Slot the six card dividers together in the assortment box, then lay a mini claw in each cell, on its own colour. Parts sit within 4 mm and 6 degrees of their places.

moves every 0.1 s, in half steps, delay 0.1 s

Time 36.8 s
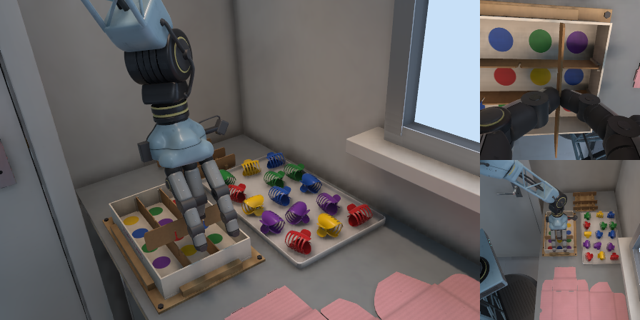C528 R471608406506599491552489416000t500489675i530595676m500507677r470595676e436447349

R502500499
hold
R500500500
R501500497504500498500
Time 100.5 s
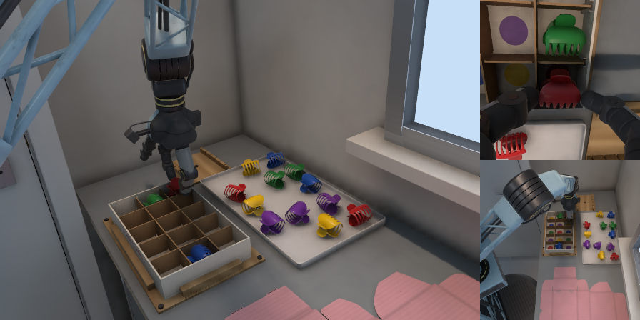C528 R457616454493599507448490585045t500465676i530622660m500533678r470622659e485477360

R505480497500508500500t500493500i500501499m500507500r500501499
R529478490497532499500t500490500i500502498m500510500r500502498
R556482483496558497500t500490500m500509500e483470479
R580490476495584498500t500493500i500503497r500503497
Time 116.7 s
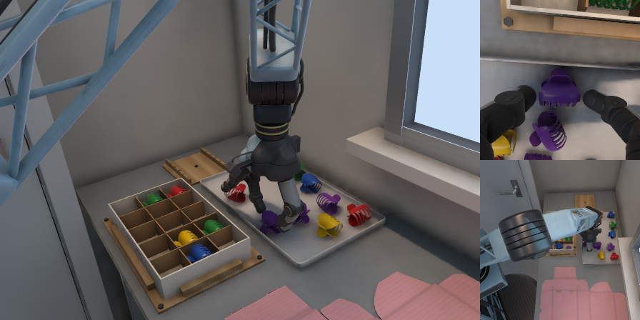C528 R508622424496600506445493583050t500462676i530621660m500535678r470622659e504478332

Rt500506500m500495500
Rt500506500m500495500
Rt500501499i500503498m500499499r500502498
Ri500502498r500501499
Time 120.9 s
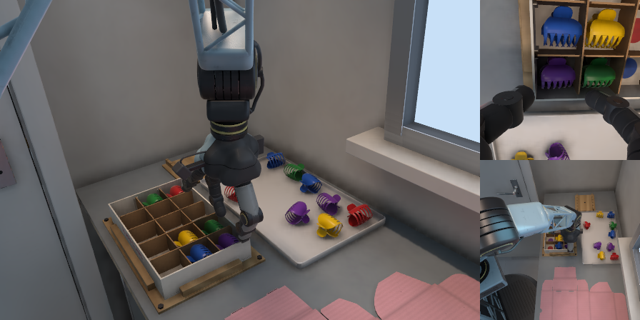C528 R490612408494599509449490585059t500458676i530623658m500540678r470618662e490462319

R600498566508516471500t500497500r500504496e478498558
R608500571508516467500e475502571
R611502574507516465500i500502498m500501500e473508579
R611506574507516465500i500503497e476518586
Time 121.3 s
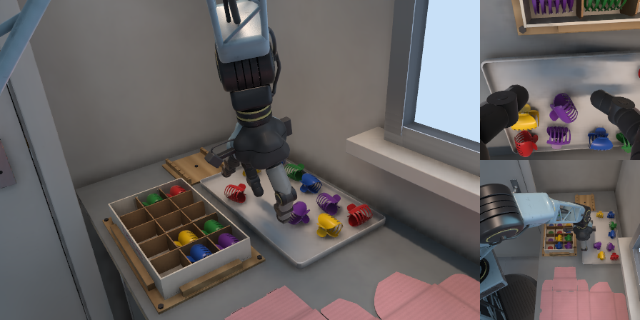C528 R510611420513598513456494590069t500453676i530622659m500545678r470623658e487462330

R609512570506516468500e482524588
R585518553504512473500i500504497e490526572
R556522535504508482500
R528514515504504489500i500502498
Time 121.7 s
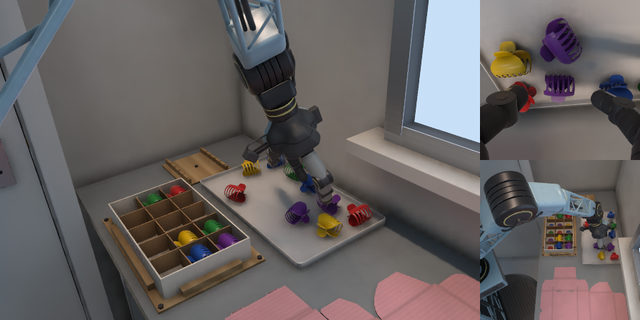C528 R531613434534593513466499594069t500453676i530623659m500545678r470624657e485468345

R509504504502500495500
hold
hold
R512524501500498500500t500502500m500498500
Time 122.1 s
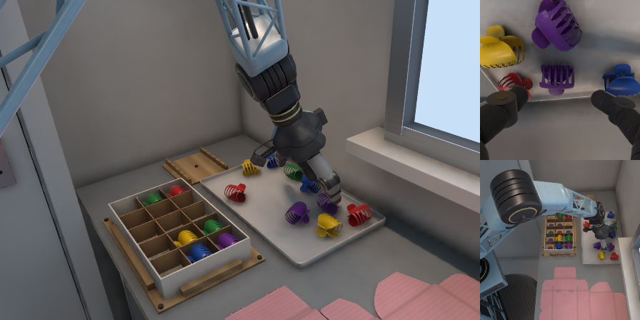C528 R535614437538591514467499594069t500453676i530625657m500545678r470624657e484469349

R521544501500496500500t500505500m500495500
R521544501500496500500
R512524501t500505500m500495500
Rt500505500m500495500
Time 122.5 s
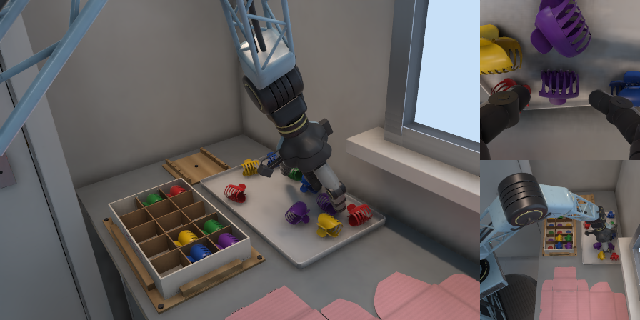C528 R538621437538591515465499594063t500456676i530625657m500542678r470624657e487473351

Rt500505500m500495500
Rt500505500m500495500
Rt500505500m500494500
Rt500505500m500494500
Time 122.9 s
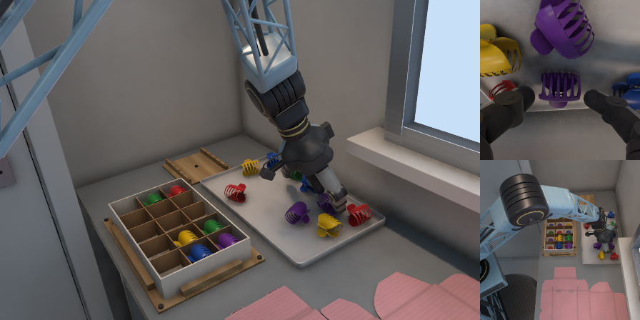C528 R538622437538591515465499594052t500461676i530625657m500536678r470624657e488474352

Rt500505500m500494500
Rt500505500m500494500
Rt500501499m500498499
Ri500498502r500498502
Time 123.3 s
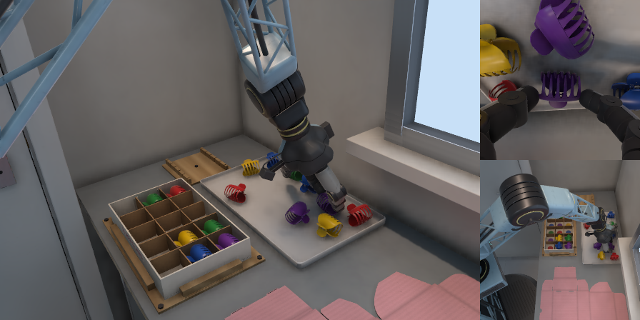C528 R538622437538591515465499594043t500465676i530625657m500531679r470624657e488474352

R498498501i500497503r500497503
R492480497t500501500
R480460492500502500500
R462436483500514500500
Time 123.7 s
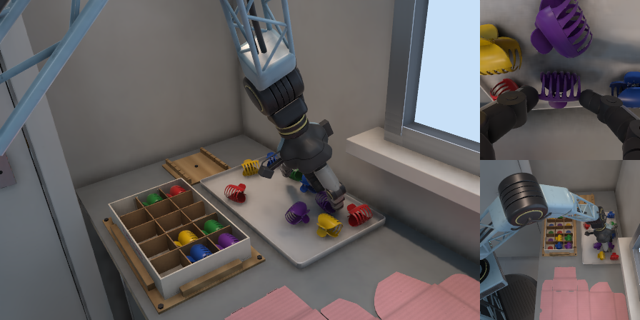C528 R537620437538591515465499594044t500464676i530622659m500531678r470622659e487473351

R445428481500528500500e448450481
R430448477500552500500e443462506
R425478475497572499500e446482534
R419498473497586499500e449498550
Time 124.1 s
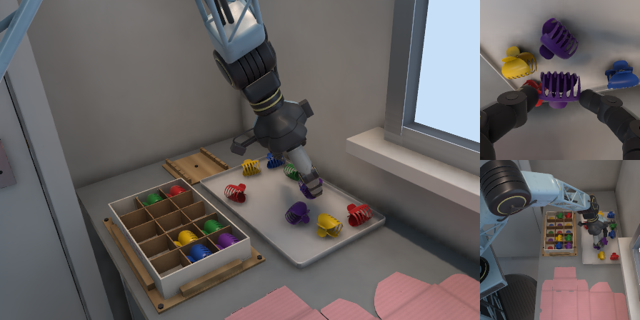C528 R526608432540591506491498600044t500464676i530622660m500531678r470621660e477464348

R411500471498596501500e456506551
R407498466498604501500e464510548
R404500465497608499500e473512545
R403502464497610499500e480512537
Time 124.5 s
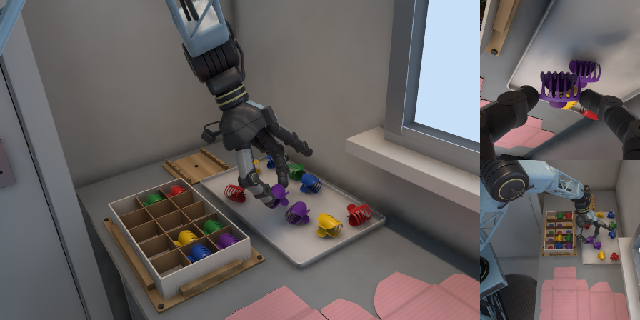C528 R507608425534592479556498583044t500464676i530622660m500531678r470621660e467463358

R402500462498610501500e486508525
R405500463498610501500e488504513
R405500463498610501500e492498502
R404500461499612503500
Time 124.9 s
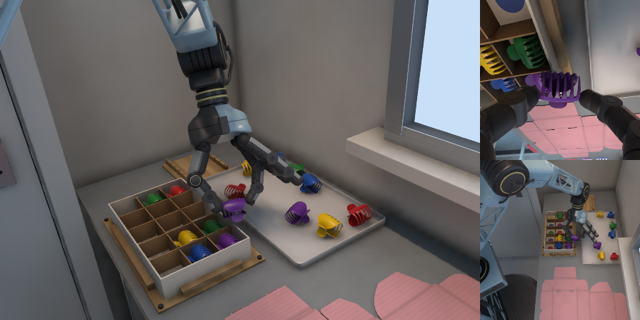C528 R487608417510592461598498519044t500464676i530622660m500531678r470621660e463464362

R403500459499612503500
R405500458499610503500
R407502457499606503500
R421502464499592503500e486468455
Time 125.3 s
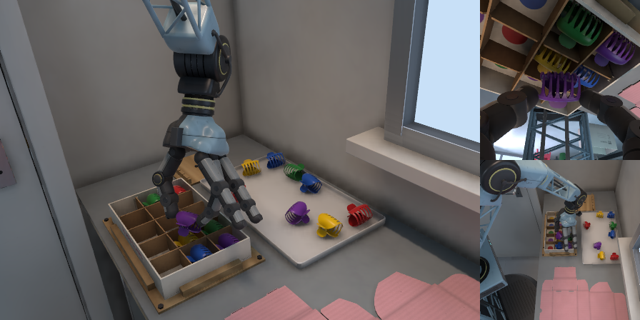C528 R467608408479592466583499444044t500464676i530622660m500531678r470621660e460460358

R444504474499566503500e495478467
R469506487501538502500e497488481
R487504496e501496493
Re502500499
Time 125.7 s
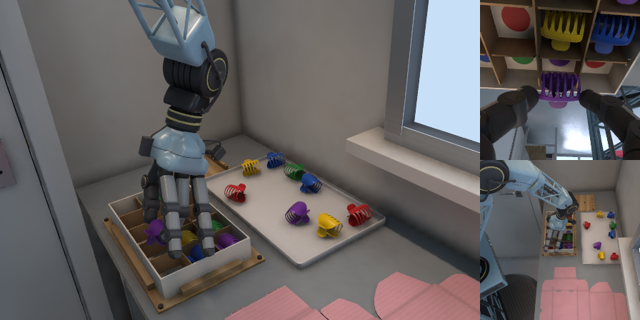C528 R456609404466592478553499415044t500464676i530622660m500531678r470621660e457455352

R500500500498500501500
hold
R500500500
hold
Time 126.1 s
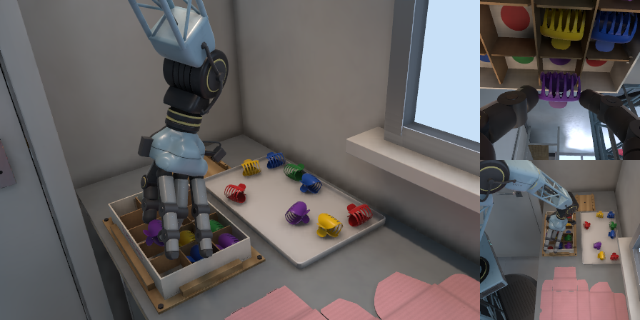C528 R456609404466591478553499415044t500464676i530622660m500531678r470621660e457455352

R502500499503500501500
R502508499
R502526499504500503500
R500536500
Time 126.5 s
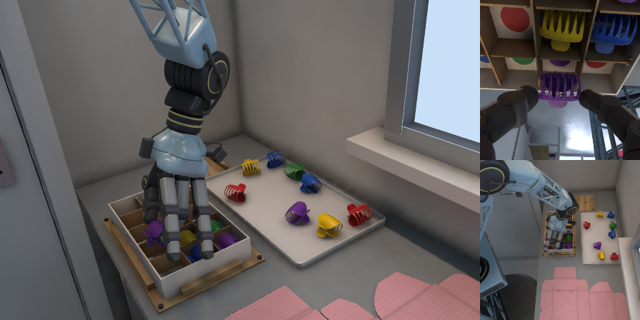C528 R456610404465591479553500415044t500464676i530622660m500531678r470621660e458455352

R499534498
R499522498
R500510500
hold
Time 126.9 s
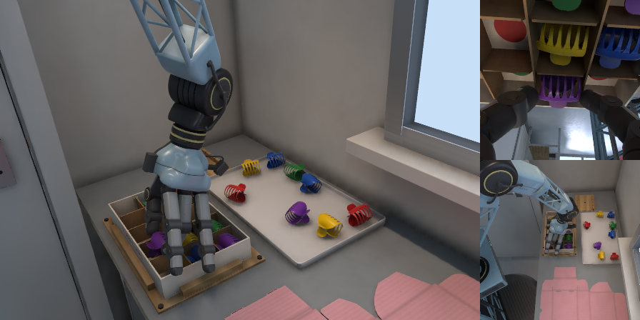C528 R456616404464591479553502415044t500464676i530622660m500531678r470621660e461458355

hold
hold
Rt500501500m500499500
R500498500t500501500m500499500
Rt500499500m500501500
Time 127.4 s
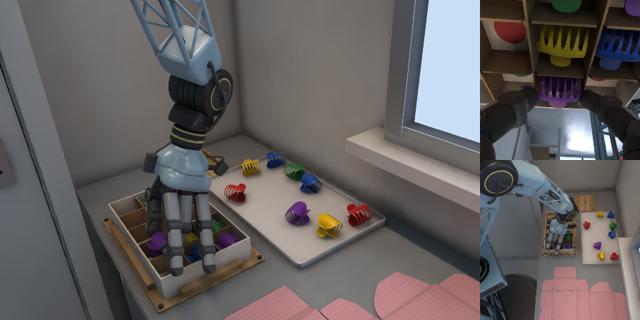C528 R456616404465591479553501415044t500464676i530622660m500531678r470621660e461458355

hold
Rt500498500m500502500
R500498500t500498500
R501488502t500495500m500506500
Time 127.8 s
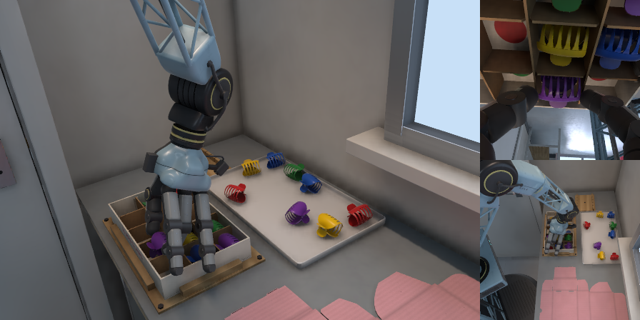C528 R456616404465591479553501415046t500463676i530622660m500533678r470621660e461458355

R507476510501498497500t500492500i500502498m500509500r500502498
R524474539503494492500t500489500m500511500r500503498
R545482571506490486500t500492500i500503498e490508516
R564492600510486479500i500504497e495518534
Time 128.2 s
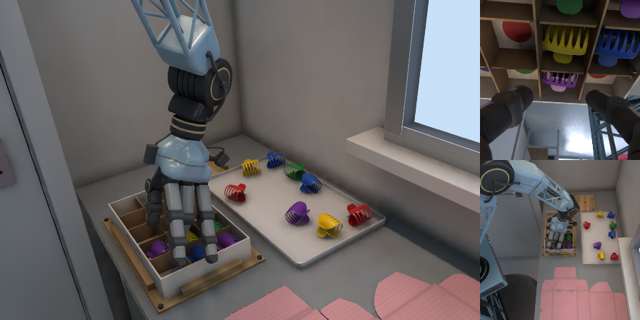C528 R458612407467592480555501416061t500457676i530621660m500541678r470623659e459457354

R573498613512484474500i500503497e493524544
R576500620515482472500r500501498e492528551
R575502621515482472500e491530549
R576502619515484472500i500503497r500503497e492532551
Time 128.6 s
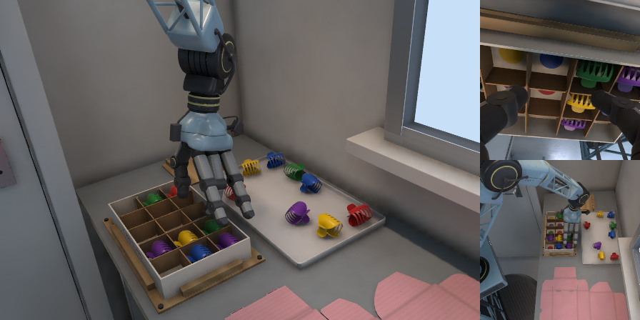C528 R473611429484598484564498423069t500452676i530623659m500545678r470623659e458462363

R570506612516486474500
R554512585514488479500
R535512552512492487500
R516508523r500504496
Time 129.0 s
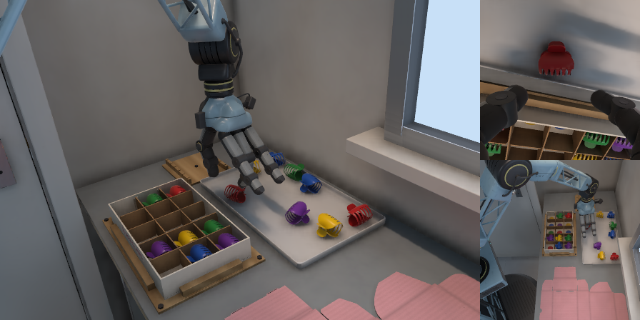C528 R487612452502600493571494429069t500452676i530622659m500545678r470622660e457469373

R506504508503500496500r500504496
R501500502
Rr500503497
hold
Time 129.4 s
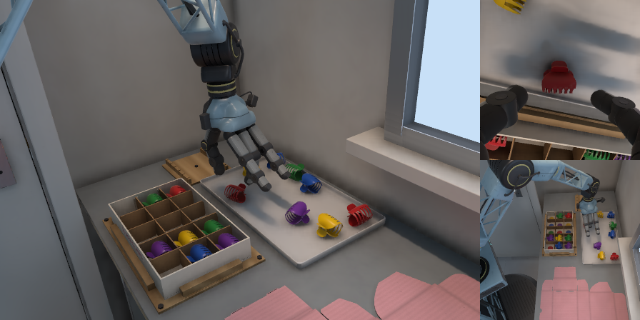C528 R489614455505600495571493430069t500452676i530622659m500545678r470622659e457470375

hold
R501526497t500504500i500502498m500496500
R501550497t500505500m500495500
R501550497t500505500m500495500
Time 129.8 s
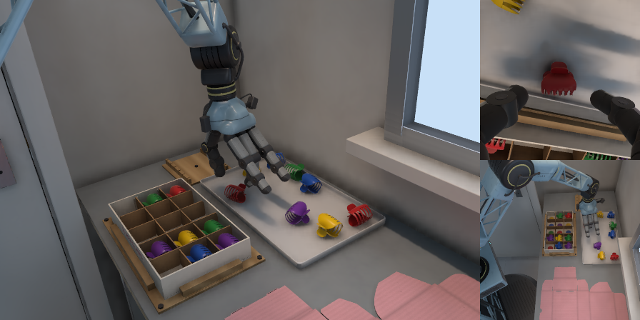C528 R489617454505600495571493430067t500453676i530622660m500543678r470621660e457471375

R500528500t500505500i500503497m500495500
Rt500505500m500495500
Rt500505500m500495500
Rt500505500m500495500
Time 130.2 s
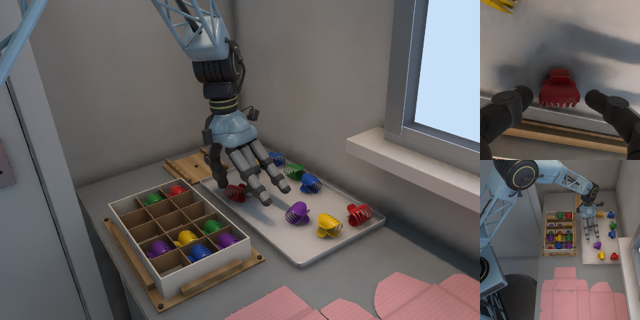C528 R490622455505600495571493430055t500459676i530621660m500538678r470621660e458474378

Rt500505500m500495500
Rt500505500m500495500
R500502500500498500500t500505500m500495500
Rt500505500m500495500
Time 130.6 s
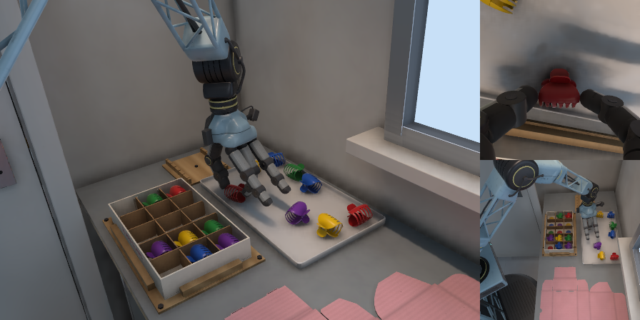C528 R489622455505600495571493430045t500464676i530621661m500532678r470621660e458474378

Rt500501499m500498499r500503497
Ri500503498r500502498
R499496498i500502498
R500478500r500502498
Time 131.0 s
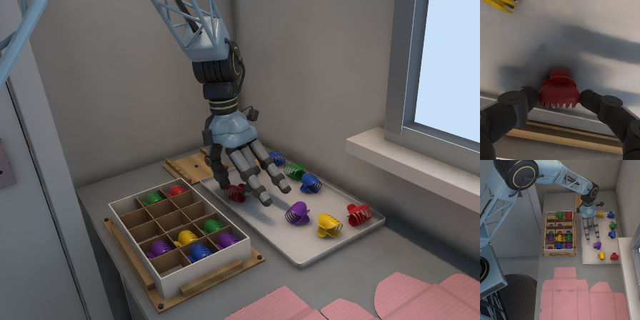C528 R489622455505600495572493431043t500465676i530622660m500531678r470620661e458474378

R498456501500498500500t500501500i500499501
R492436497500486500500e495468464
R486430489500468500500
R478450478500440500500i500500499m500499500
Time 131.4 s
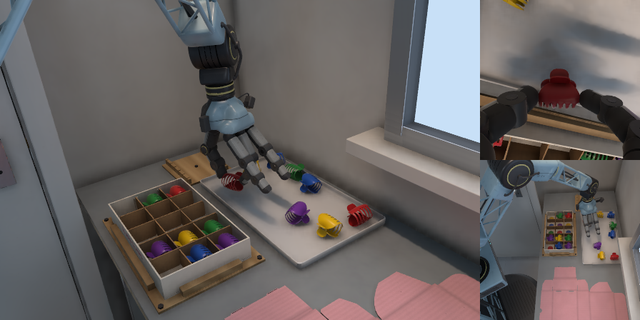C528 R488613454505600496576493436044t500464676i530622660m500531678r470618663e457470374

R468478467499414503500i500501499
R464498460499398503500i500501499
R465500457501394502500i500499501e524476450
R463500458501396502500e527478451
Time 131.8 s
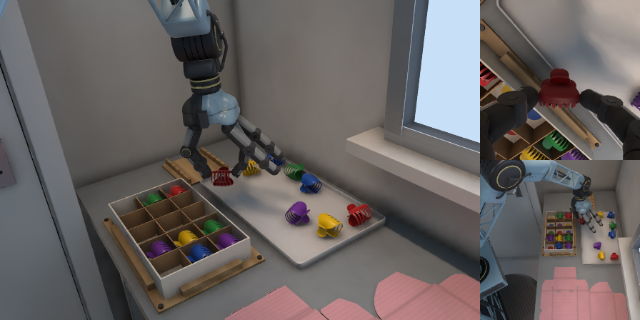C528 R482608447507600500600493493044t500464676i530622659m500532678r470618663e458463364

R464498460500398500500e528482452
R464500460498400501500e528486454
R467500461499400503500
R467500461499400503500
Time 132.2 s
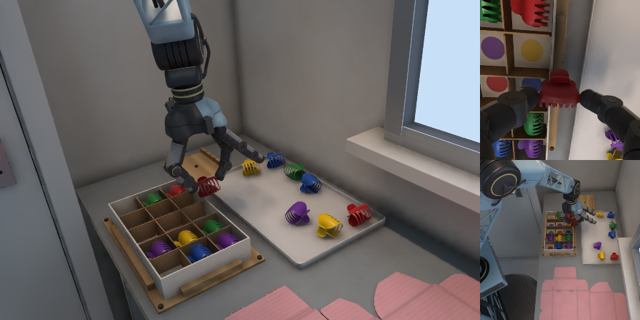C528 R474608439506600504578493562044t500464676i530621660m500532678r470618663e463459354

R467500461499398503500
R464500460499398503500
R467500461499400503500e546506454
R467500461499400503500e550510457
